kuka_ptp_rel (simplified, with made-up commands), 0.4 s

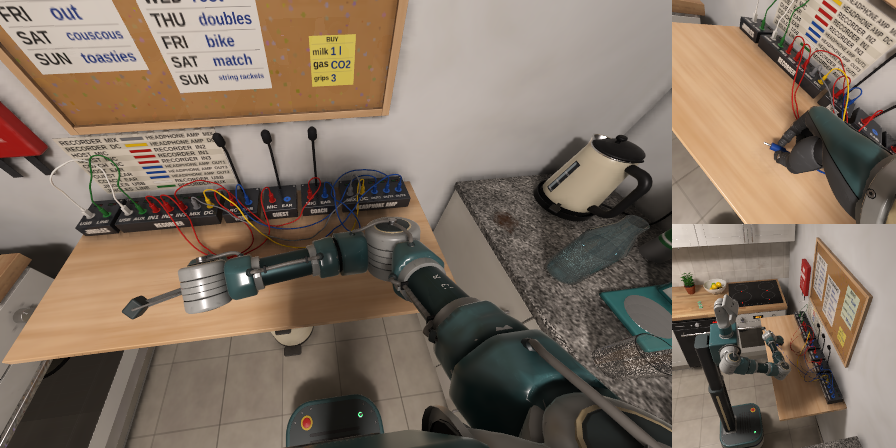R joints 61 -1 -92 101 25 -78 84, 401 262 974, -5 17 -98, 93 37 2, 0, tips 14 36 125, 16 58 126, 6 45 64, -10 42 57, -21 40 52. Torso joints 813. Base. Head -7 52. Camera 129 -9 1528, 62 -7 -78, -12 -99 0

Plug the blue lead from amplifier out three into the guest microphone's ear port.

PTP_REL {A1 2.07, A2 5.05, A3 2.15, A4 5.23, A5 -1.15, A6 -6.02, A7 4.43}
GRIP(0.0)
SET_thumb({thumb_x -0.1, thumb_y 1.8, thumb_z -0.1})
SET_index({index_x 0.2, index_y -2.6, index_z -1.3})
SET_middle({middle_x 0.1, middle_y -0.5, middle_z 2.3})
SET_ring({ring_x -0.2, ring_y 0.6, ring_z 2.0})
SET_little({little_x -0.1, little_y 0.2, little_z 1.6})
